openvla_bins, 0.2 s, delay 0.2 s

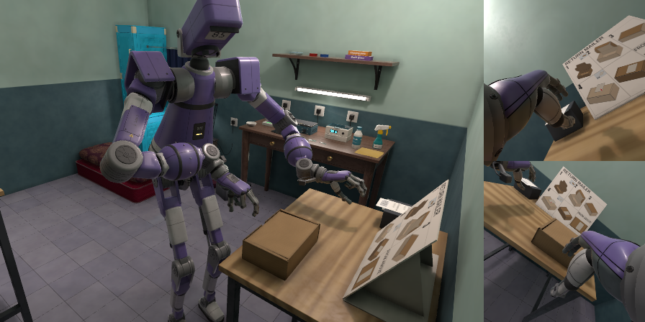R 3 169 1036, 13 95 28, 85 4 -52, 80, tips 15 0 125, 24 94 125, 7 95 125, -10 40 66. L 421 134 1122, 59 79 -16, -56 55 62, 47, tips 15 -17 125, 24 -80 126, 6 -79 126, -10 -40 66. Base. Camera 1429, 5 -93 -38

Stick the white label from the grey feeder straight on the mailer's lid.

128 128 128 128 128 128 212 128 128 128 128 128 128 128 128 128 128 128 128 149 131 138 121 132 117 93 128 126 127 128 129 127 127 128 127 128 128 128 128 128 128
